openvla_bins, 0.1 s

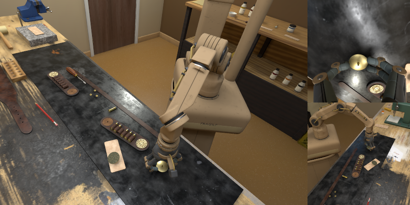R 26 208 616, -10 74 66, -97 7 -24, 33, tips 0 -25 108, 10 22 109, -10 22 109. Camera 583, 11 -74 -67

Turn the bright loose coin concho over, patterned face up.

130 124 128 118 128 124 43 128 128 128 128 128 128 128 128 128
